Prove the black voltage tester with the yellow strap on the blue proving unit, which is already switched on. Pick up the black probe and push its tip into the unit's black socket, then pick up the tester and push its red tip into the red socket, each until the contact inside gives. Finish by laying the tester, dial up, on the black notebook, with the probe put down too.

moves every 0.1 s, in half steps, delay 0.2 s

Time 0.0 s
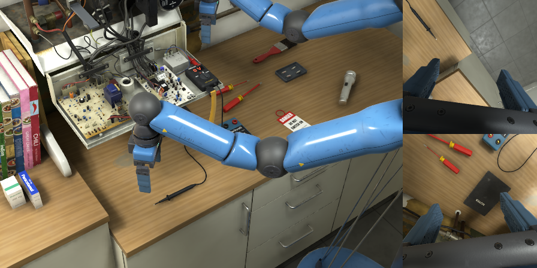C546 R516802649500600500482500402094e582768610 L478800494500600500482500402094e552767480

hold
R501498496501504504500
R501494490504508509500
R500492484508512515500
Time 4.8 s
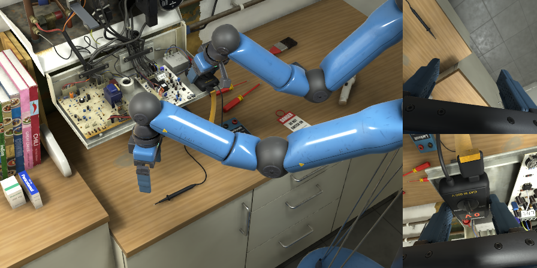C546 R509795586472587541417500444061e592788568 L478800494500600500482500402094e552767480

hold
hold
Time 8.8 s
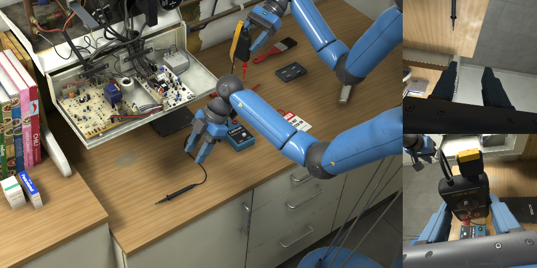C546 R542795622437550441432500573061e624799599 L505827535458586472557500418042e588791499

hold
hold
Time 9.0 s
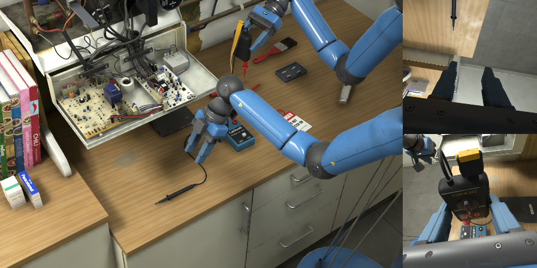C546 R542795622437550441432500573061e624799599 L505827534458586472557500418042e588791499

hold
hold
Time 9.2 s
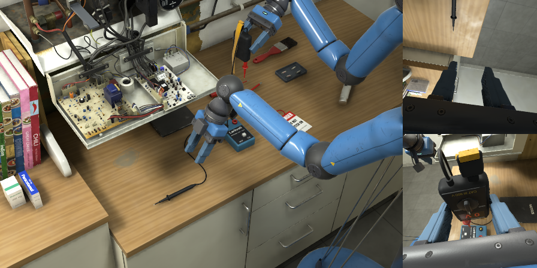C546 R542795622437550441432500573061e624799599 L505827534458586472557500418042e588791499

hold
R500504500 L500504500
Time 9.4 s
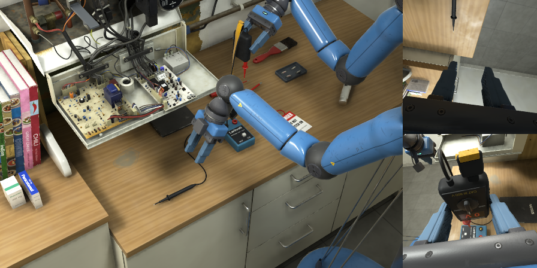C546 R542795622437550441432500573061e624799599 L505827534458586472557500417042e588791499

R500514500e499514502 L500514500e499514502
R501526498e499530502 L500526500e500530500
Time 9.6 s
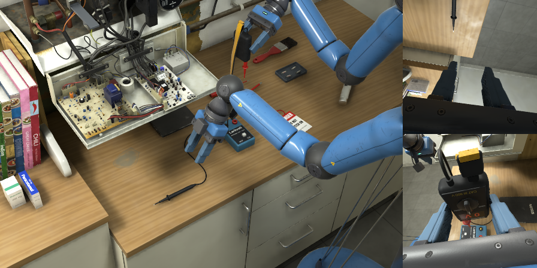C546 R542796622437550441432500573061e624799599 L505828534458586472557500417042e588791499

R500536500e499540502 L501538498e500540500
R500546500e500542500 L500546500e500542500
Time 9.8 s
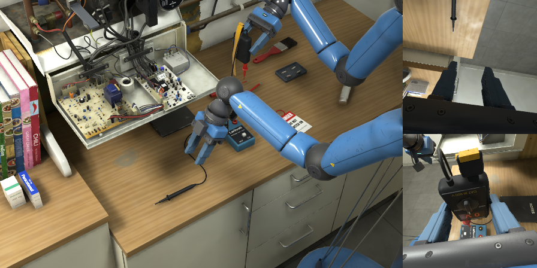C546 R542799622437550441432500573061e624802599 L505831534458586472556500417042e588794499

R500548500e502542499 L500550500e500542500
R502542501e500540500 L502544501e500540500
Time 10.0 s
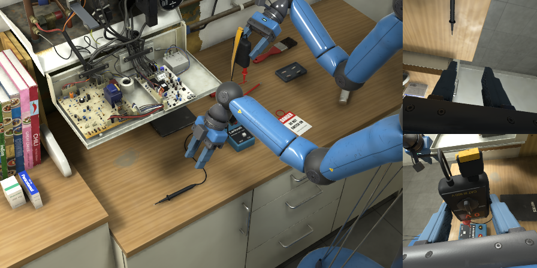C546 R542804622437550441432500573061e625807599 L505836534458586472557500418042e588799499

R502538499e500540500 L502538499e500540500
R501538498e500540500 L502538499e500540500
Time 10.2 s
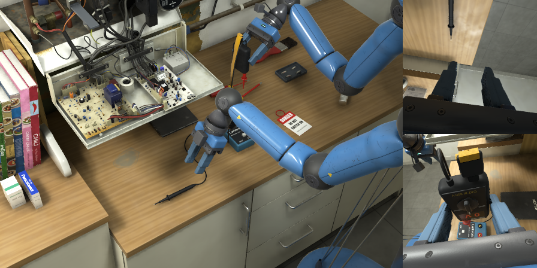C546 R542809622437550441432500573061e625812599 L505842535458586472556500417042e589804499

R500538500e499540502 L501540498e500540500
R500538500e499540502 L500540500e498540499
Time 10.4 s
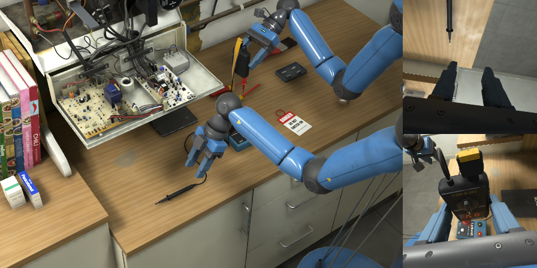C546 R542814622437550441432500573061e625816599 L505846534458586472556500417042e589808499

R500538500e499540502 L500538500e498540499
R500540500e500540500 L500540500e500540500
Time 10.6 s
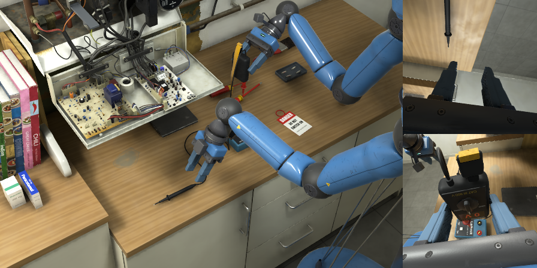C546 R542819622437550441432500573061e625821599 L505851534458586472556500417042e589813499

R502538499e499540502 L501538498e500540500
R502536499e499540502 L502538499e500540500
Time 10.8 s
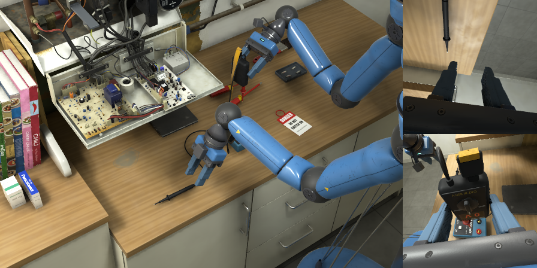C546 R542823622437550441432500573061e625825599 L505855535458586472556500417042e589817499

R502536501e499540502 L502538501e500540500
R500536500e499540502 L500538500e498540501
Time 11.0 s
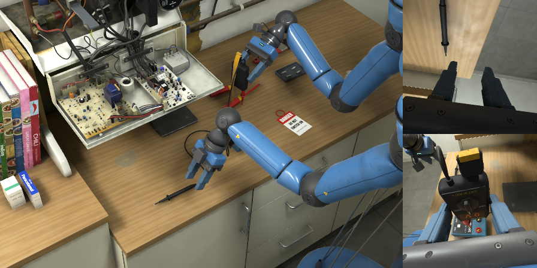C546 R542828622437550441432500573061e625830599 L505860534458586472557500418042e589822499

R500534500e497540503 L500534500e498540501
R500524500e496534505 L500524500e498534501
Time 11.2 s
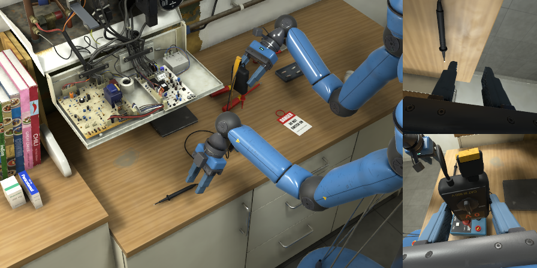C546 R542832622437550441432500573061e625835599 L505864534458586472556500417042e589826499

Re497518503 L500510500e498518501
R502500499
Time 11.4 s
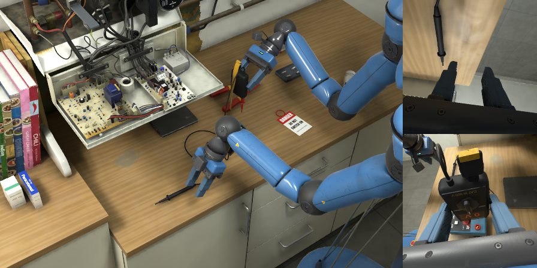C546 R542835622437550441432500573061e624839599 L505867534459586472557500418042e588830499

hold
hold
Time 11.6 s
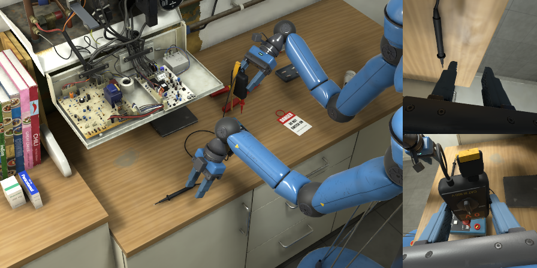C546 R542835622437550441432500573061e624839600 L505867535458586472556500417042e588831499

hold
hold
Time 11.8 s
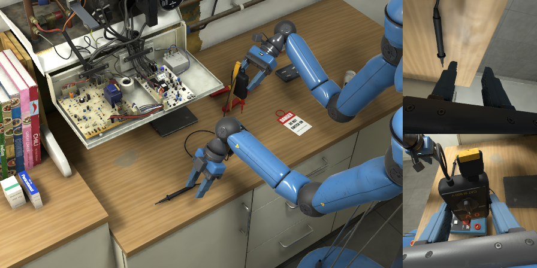C546 R542835622437550441432500573061e624839599 L505867534458586472556500417042e588831499

hold
hold
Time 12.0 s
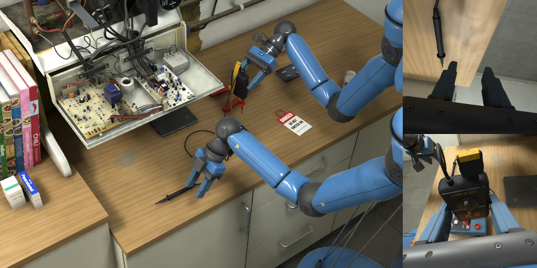C546 R542835622437550441432500573061e624839599 L505867534458586472556500417042e588831499

hold
hold
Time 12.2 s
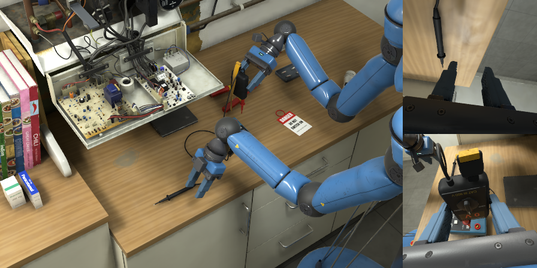C546 R542835622437550441432500573061e624839599 L505867535458586472556500417042e588831499

hold
hold
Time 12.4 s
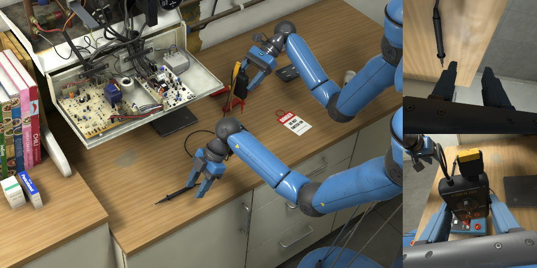C546 R542835622437550441432500573061e624839599 L505867534458586472556500417042e588831499

hold
L488508507
L474518518
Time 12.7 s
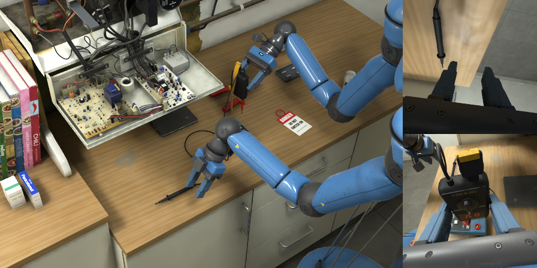C546 R542835622437550441432500573061e624839599 L505867534458586472556500417042e588831499

L457528530
L446538539500500500494
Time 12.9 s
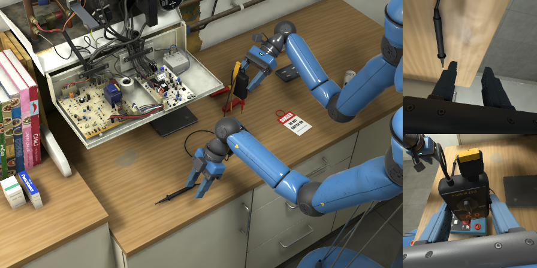C546 R542835622437550441432500573061e624839599 L503869536458586472556500417042e586829501

L449544536
L457544528502500501486
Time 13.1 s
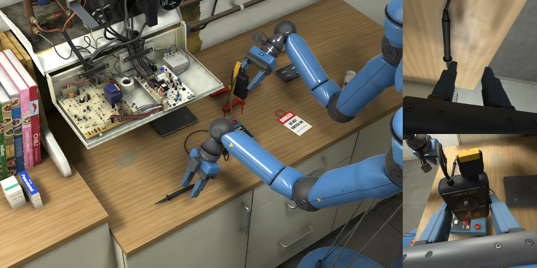C546 R542835622437550441432500573061e624839599 L497872539459586471557500418042e581824505

L475538514
L491530502
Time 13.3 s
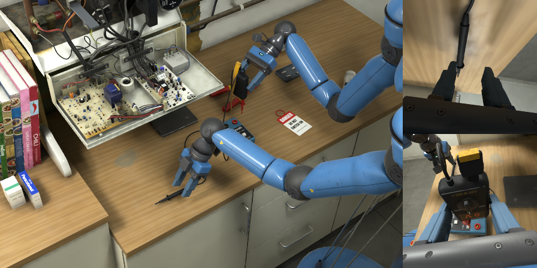C546 R542835622437550441432500573061e624839599 L492878543459586471557499418030e576817509

L499518498
hold
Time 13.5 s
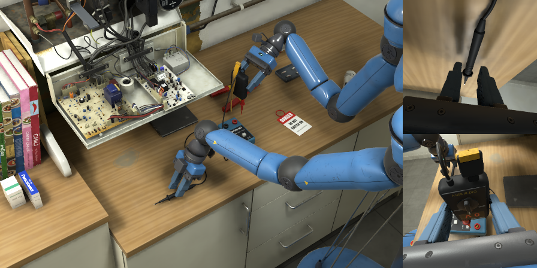C546 R542835622437550441432500573061e624839599 L490882544459586471557500418028e574815510

R500498500
L500500500500500500472
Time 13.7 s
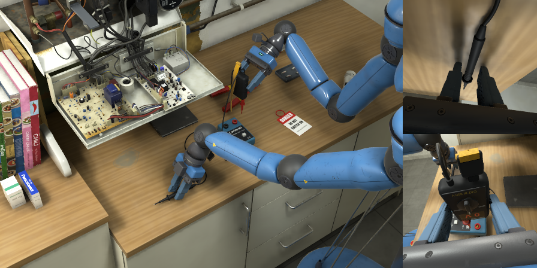C546 R542835622437550441432500573061e624839599 L489883544459586472557500418028e574815510

hold
L500500500
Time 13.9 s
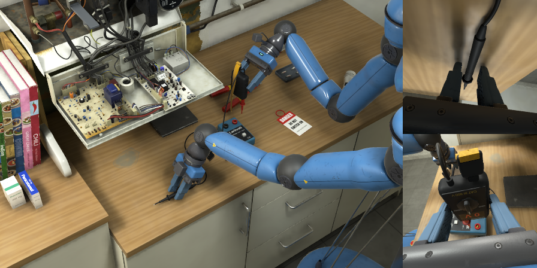C546 R542835622437550441432500573061e624839599 L489883544459586472557500418028e574815510

hold
hold
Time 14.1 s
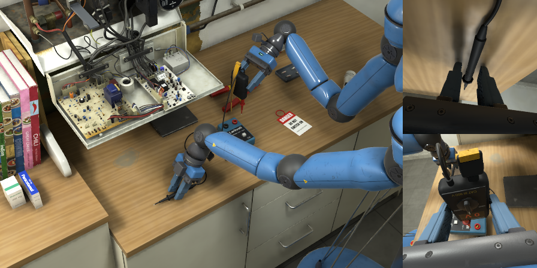C546 R542835622437550441432500573061e624839600 L489883544459586472557500418027e574815510

hold
hold
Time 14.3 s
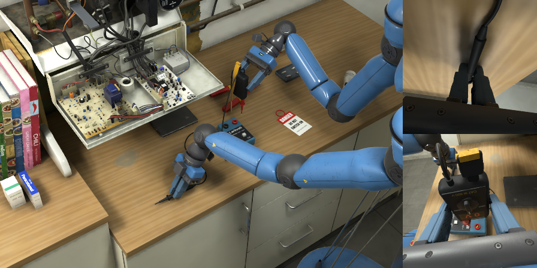C546 R542835622437550441432500573061e624839600 L489883544458586472557500418011e573815510

hold
L507478504
L514460508502500499500
